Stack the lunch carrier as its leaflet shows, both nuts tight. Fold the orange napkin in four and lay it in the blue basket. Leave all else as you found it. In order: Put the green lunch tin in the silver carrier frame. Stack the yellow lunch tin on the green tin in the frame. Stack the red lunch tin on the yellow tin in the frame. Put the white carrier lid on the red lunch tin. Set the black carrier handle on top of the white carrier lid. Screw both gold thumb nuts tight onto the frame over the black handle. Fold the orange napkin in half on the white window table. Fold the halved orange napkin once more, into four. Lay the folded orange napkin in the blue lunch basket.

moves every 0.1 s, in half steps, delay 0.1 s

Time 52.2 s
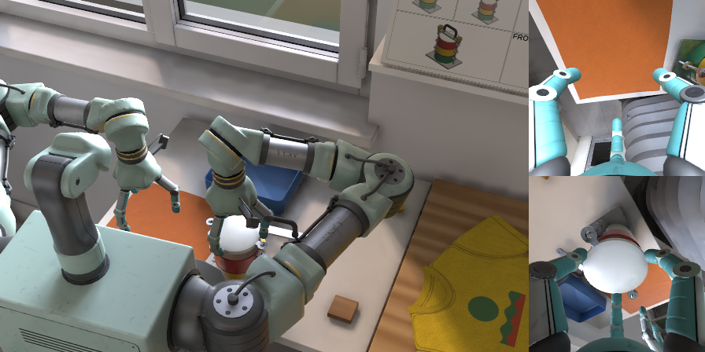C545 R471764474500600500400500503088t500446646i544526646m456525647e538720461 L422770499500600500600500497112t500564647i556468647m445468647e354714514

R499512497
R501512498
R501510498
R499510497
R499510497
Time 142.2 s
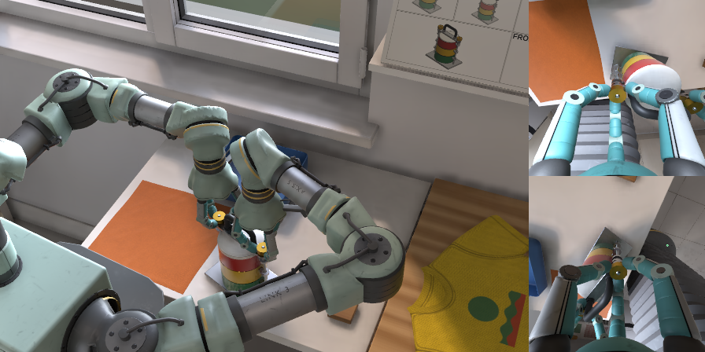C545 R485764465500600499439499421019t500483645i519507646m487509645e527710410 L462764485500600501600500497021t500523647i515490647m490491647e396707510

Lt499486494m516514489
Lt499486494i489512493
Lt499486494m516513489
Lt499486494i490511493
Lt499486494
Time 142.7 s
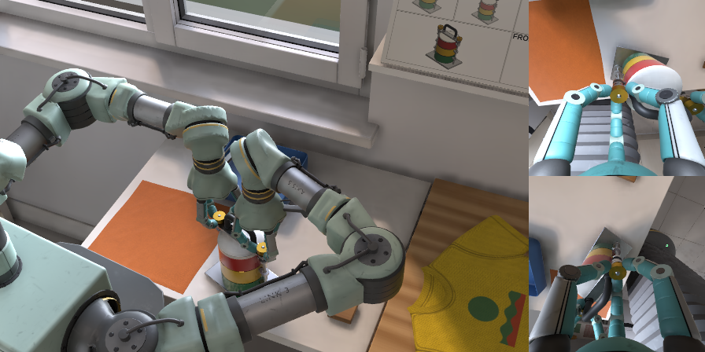C545 R485764465500600499440499420019t500482645i518507646m486508645e527710410 L462764485500600501600500498020t500523647i514491646m489493647e396707510

R497496501t500507497i488497495m506493496 L501496494t499491496i494507496m511509493
R496496498503498499500t500502499i497500499m502498499 L503496495498500499500t500498499i498502499m503502499
R496494498503494499500t500499500i501501500m499500500 L504494495497496501500t500501500i501500500m499500500
R497492496503484499500t500498500i501501500m499501500 L506492496497484501500t500503500i502499500m498499500
R497492496500466500500m499501500 L507492499500466500500t500504500i502500499
R497492496500436500500 L505494498500434500500t500501500
R496496498500408500500 L501496498500408500500t500497500m500501499
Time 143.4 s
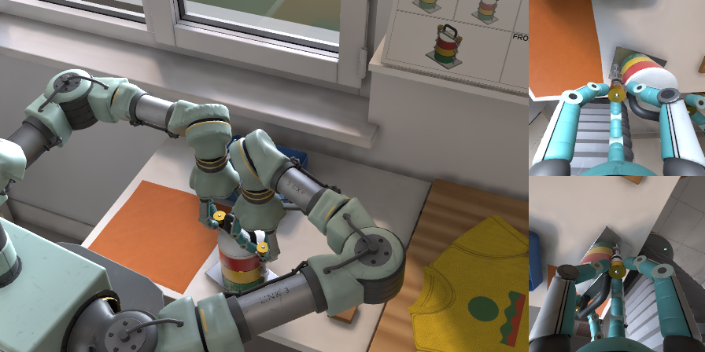C545 R485763465500600500448500415024t500480646i520508646m485509645e527709409 L463763485500600500600500508027t500526647i517488647m486490648e397707509

R496496498500392500500 L498498499500392500500
R498496499500398500500t500501500 L496498498500400500500i497501499
R498496499500434500500 L496498498500434500500i496501499
R498498499500470500500
Li497501499m500501499
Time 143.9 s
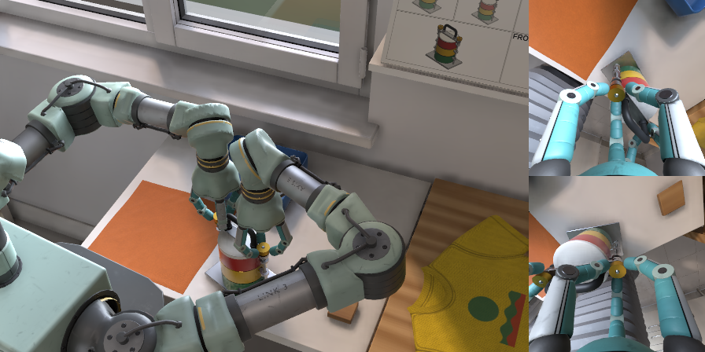C545 R485763464500600500518500402024t500480646i520509646m484509645e527705409 L463763485500600500569500572025t500523647i518489646m485490647e398710510

L498496499i497501499
Rt500501500
Li497501499m501501500
hold
R497498501t500501499 Li496501499
hold
Rt500501499 Lm501501500
L498498499
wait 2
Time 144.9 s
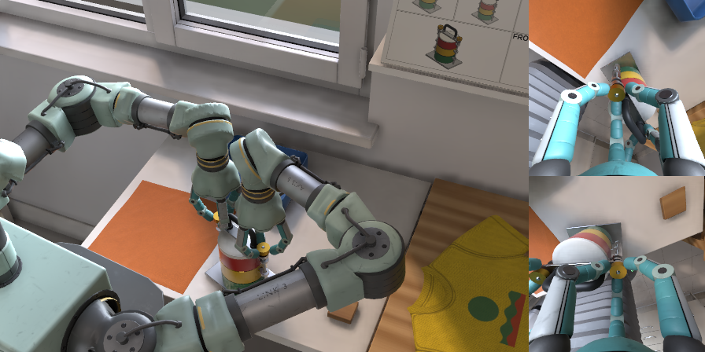C545 R485763465500600500519500402023t500481645i520509646m484510645e527705409 L463763485500600500569500573024t500523647i517489647m485491647e398710510

R499498497t500497501i495500500m497501501 Lt500495500i499501499m501502499
R499498497500506500500 L499498502500504500500i500501500m501501500
R499498497500522500500i498502500m498500501 L499498502500522500500t500495500e500506500
R497498496500544500500t500503499i494498497m505497498 L499498502501544498500t500499499i499502499m502502499
R496496498501574498500t500508497i489495494m511493495 L497498501501576498500t500495497i492506496m509506495
R496496500501600498500t500512495i484492491m516491492 L497498501501600498500t500491495i485510492m515509491
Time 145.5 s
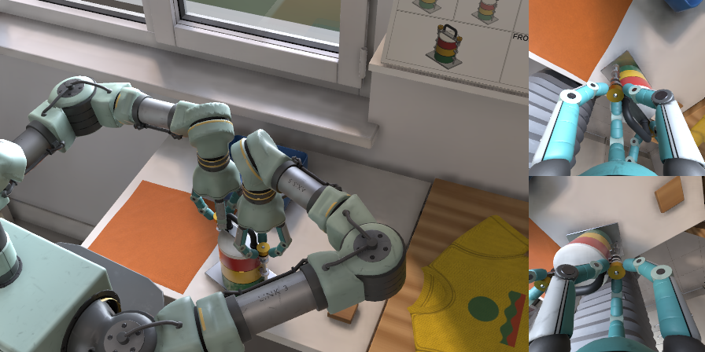C545 R485763464500600500494500400021t500480645i517508646m485509645e527707409 L464763485500600500585500553022t500518646i518488647m485492647e398710510

R497496501500616500500t500508497i487494494m511494495 L497496501500614500500t500489495i482512490m518510489
R497496501500614500500t500506498i490496495m508495496 L497496501500612500500m518509490
R498496499500578500500t500507497i487496494m508494495 L499496502501578498500i484512491m518508490
R496496498500538500500t500506498i489497495m507495496 L499496502501540498500m519507490
Li485512491
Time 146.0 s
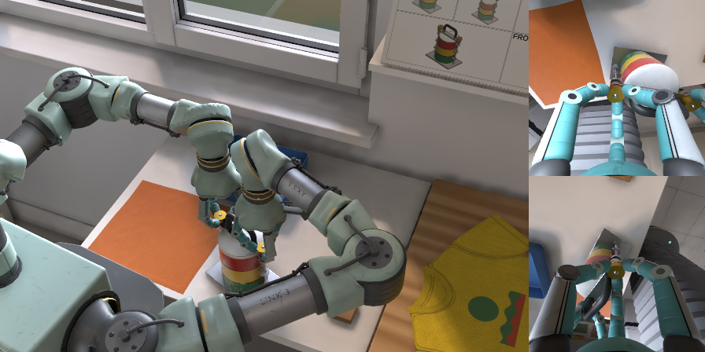C545 R485763464500600500431500427020t500481645i516508646m485509645e528711409 L463763485500600500599500487019t500517645i516489646m486493646e397705509

hold
hold
hold
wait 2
R498494499 Lm519506490
hold
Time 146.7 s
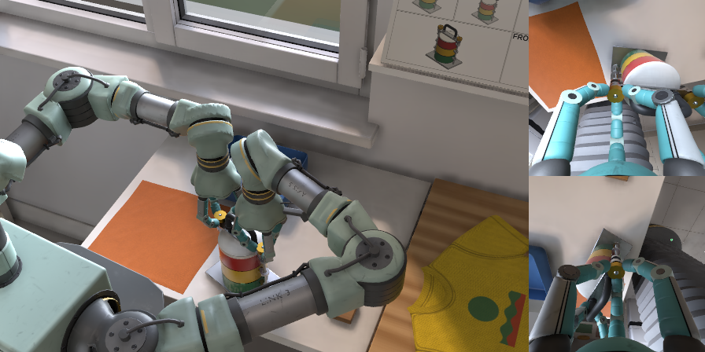C545 R485763464500600500431500428020t500481645i516508646m485509645e528711409 L463763485500600500599500486019t500517645i516489646m486492646e397705509

hold
R496494498501488498500t500504498i492497497m506496497 L499496502500486500500t500493497i488509494m514505493
R496496500501470498500t500501499i497499499m502499499 L501496503500468500500t500498499i496503498m505502498
R496496500500432500500t500499500i501500500m500501500 L501496503500432500500t500501500i500499500m499500500e504524502
R497496501500400500500t500499500i501501500m499501500 L499496502501398498500t500502500i501499500m498500500
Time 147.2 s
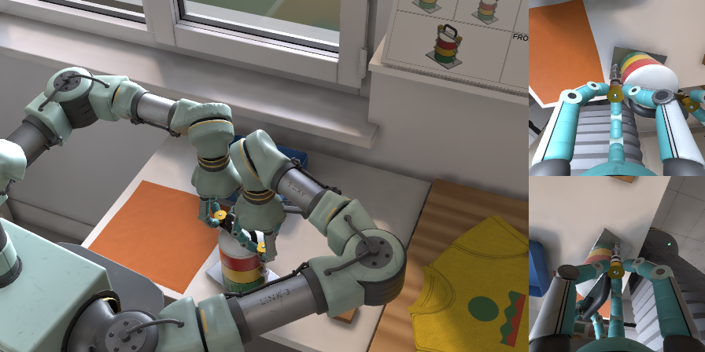C545 R485763464500600500446500416022t500480646i517509646m484509645e528709409 L464763485499600500600501504022t500517645i518489647m485490647e398706509

R497496501500378500500 L497498501500376500500t500503500i502498500m498500499
R496496498500378500500 L496498500500378500500
R496496498500414500500t500501500 L498498499500414500500
R499496497500458500500i500498499 Li499500500
R498498499 Lm500501500
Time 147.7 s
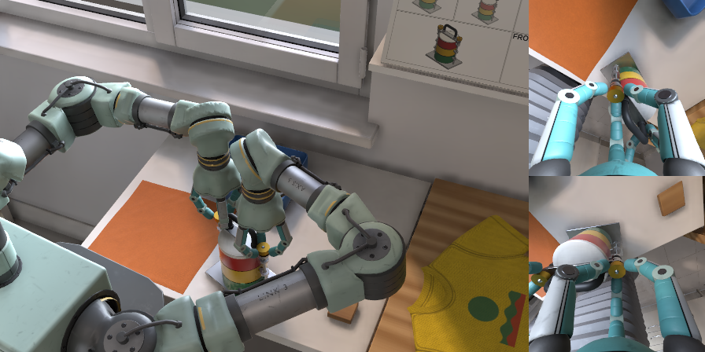C545 R485763464500600500516500401024t500480646i518511646m483509646e527705409 L464763486500600500571500570026t500520645i520487647m484489646e398711510

hold
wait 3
Ri499499500 L498496499
hold
Lm499502500
hold
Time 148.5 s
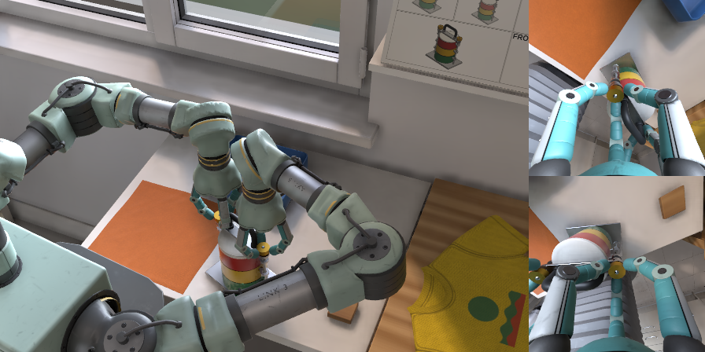C545 R485763464500600500518500402024t500480646i518509646m483509645e527705408 L464763486500600500570500572026t500520645i519487647m484489646e398711509

hold
Rt500501499i498499499
Rt500498501i500502501m502499501 Lt500498501i496504500m503503501
hold
R496498498500512500500i501502501m503499501 L498498499500512500500t500497501i500502500m504503500
R496500500500532500500m504498500 L498498499500532500500t500496500m500501499
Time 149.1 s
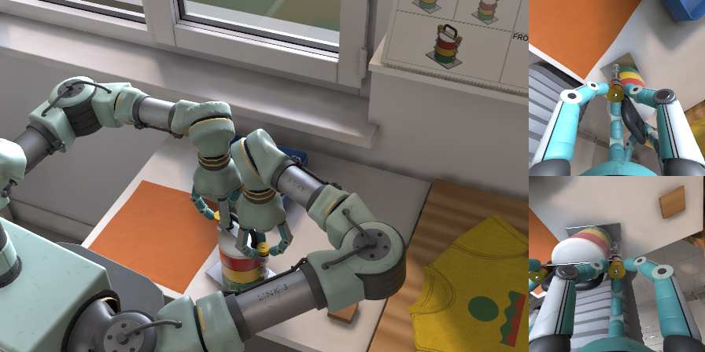C545 R485763464500600500517500402025t500478646i518510647m484509647e527705408 L464763485500600500570500571023t500519646i518489648m485490647e398711509

R497500501500560500500m505498500 L498498499500560500500t500499499i496503498m503502498
R497498501501588498500t500504499i495497498m504498498 L498498499501586498500t500495497i489507495m509505495
R500496500501608498500t500509497i489494495m509494494 L498498499501606498500t500492496i484510492m515508493
R498496499501616498500t500513494i484491491m515489490 L497498501501616498500t500490496i483512491m517508492
R500498500500596500500t500510495i488493493m512490492 L497498501500596500500t500490495i482512490m517508491e502486496
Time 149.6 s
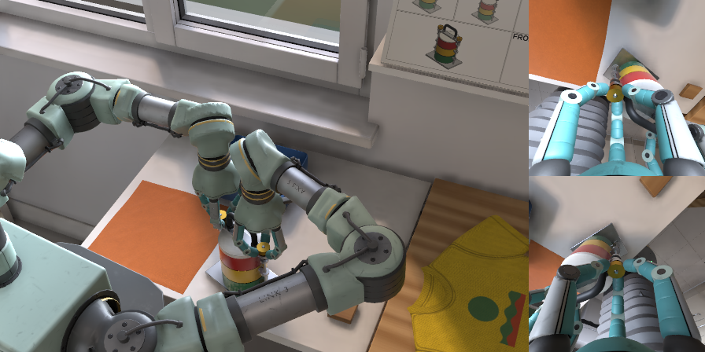C545 R485763464500600500459500409020t500480646i516509646m487510646e528709409 L464763485500600500598500520020t500516646i517489647m486493646e398706509

R498496499500556500500t500508496i492495496m509492494 L497496501500558500500t500489495i482512490m519507491
R498496499500522500500 Lm519507490
Rt500509496i491494496m511491493
Rt500511495i489493494m513490492 L500498500m519506490
Rt500512494i488492493m514490491
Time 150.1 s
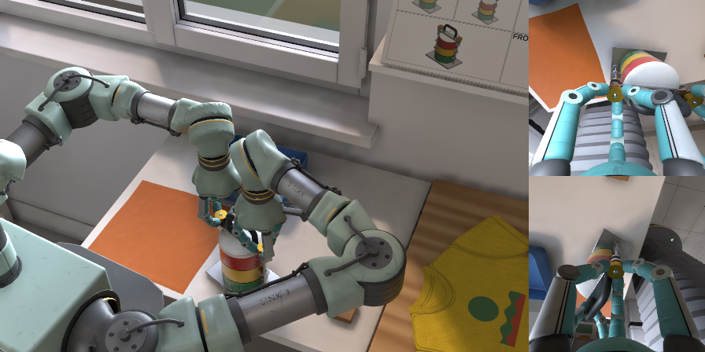C545 R485763464500600500431500428019t500480646i515509645m487509646e528711409 L464763485500600500599500485019t500516646i517489647m486493647e398705509

R498496499500492500500t500506498i494496497m507495496 L500498500501492498500t500495498i491506496m510503496
R498496499500482500500t500499500i501500500m500500501 L497498501501480498500t500501500i499500500m500501500
R498496499500452500500t500498500i502501500m499501500 L497498501500452500500t500502500i501499500m498500500
R498496499500416500500t500498500m499501500 L497498501500414500500t500503500i502499500m498500500
R498496499500386500500 L498498499500384500500t500504500i503498499m498500499
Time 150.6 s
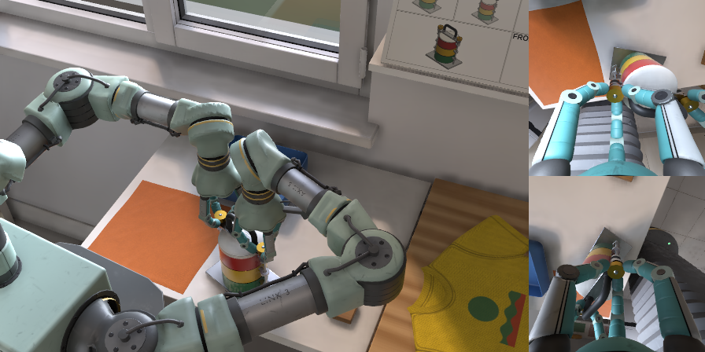C545 R485763464500600500446500416023t500479646i516510646m485510647e528709409 L464763486500600500600500504023t500518646i518488647m484491647e398706509

R498498499500374500500t500501500 L498498499500372500500e506532501
R497498501501394498500m501500499 L496498498500394500500t500501500
R496498498501438498500 L496498498500438500500i499500500
R496496498500476500500 L498496499500476500500m499500500
hold
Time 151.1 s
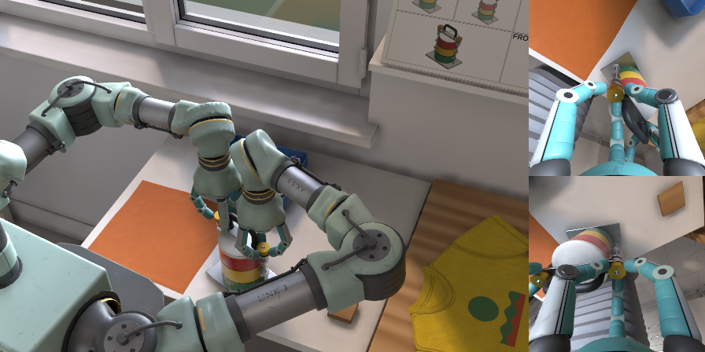C545 R485763464500600500517500401024t500479646i517511645m485511646e527706408 L464763486500600500570500571027t500520646i521487647m483490646e398710509

L498498499
Lm498502500
Rt500504500i502501501m503496500 Lt500497501i496504500m503503500
hold
R497498501501512498500m498499500 L498498499501512498500t500496501i496504500m504503500
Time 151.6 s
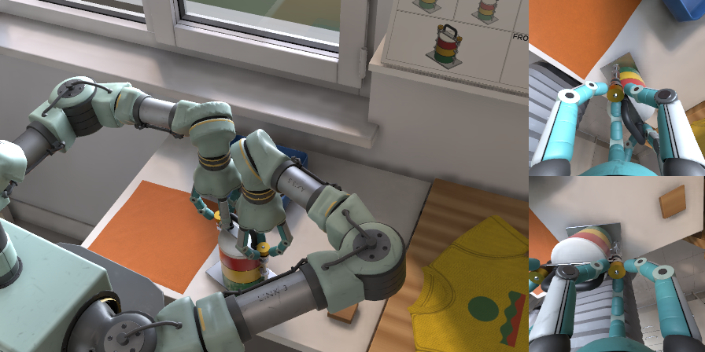C545 R485763464500600500518500402023t500480646i518511646m485510647e527706408 L464763485500600500570500572024t500519646i518489647m484490647e398711509

R497498501501532498500t500503498i496497498m504496497 L498498499501532498500t500499500i500501500m504504500
R498498499500560500500t500506497i490494496m510493494 L498498499500560500500t500497499i495503498m503503499
R498498499500588500500t500503498i493496497m508494496 L498498499500588500500t500492496i489507494m509505495
R498496499500608500500t500505498i493496497m508494496 L497498501500606500500t500489495i485510492m513506492
R498496499500616500500t500507497i493496497m510493495 L497498501501616498500i486511492
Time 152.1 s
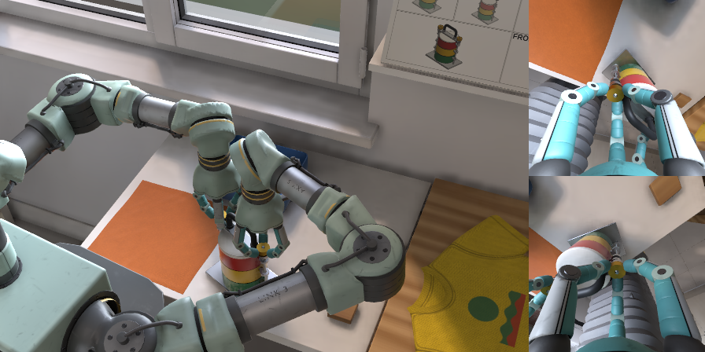C545 R485763464500600500477500403020t500481646i516510645m486509646e527708409 L464763485500600500593500537020t500517646i517488647m486492647e398707509

R498496499500596500500i491496496 L497496501501596498500t500490495i485512491m515506492e498486499
R498496499500556500500t500508496m510493494 L497496501501556498500t500489495i484513491m517506491
Rt500509496i491495495m512492493 L498496499500522500500t500488494i483513490
Rt500510496i489494495m513491493 Lt500490495i485512491m516505492
Rt500510495i488493494m514491492 Lt500489494i484513490m518506490
